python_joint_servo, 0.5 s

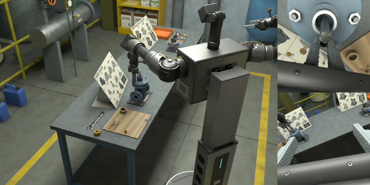R joints 91 125 -62 123 -35 38 -82, 334 -521 1393, 82 49 -29, 50 -87 -4, 110. L joints 95 12 -130 65 -56 20 -136, 636 209 979, 0 0 -100, -98 22 0, 16. Torso joints 869. Base. Camera -1101 979 2118, 76 -35 -55, -42 -91 0
right.servo_j([1.594, 2.174, -1.090, 2.143, -0.617, 0.663, -1.432])
right.gripper.move(0.110)
left.servo_j([1.664, 0.211, -2.263, 1.126, -0.977, 0.356, -2.371])
left.gripper.move(0.016)
torso.move(0.869)
base.move(0.000, 0.000, 0.000)

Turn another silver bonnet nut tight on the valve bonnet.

left.servo_j([1.644, 0.221, -2.211, 1.109, -1.024, 0.329, -2.193])
left.gripper.move(0.031)
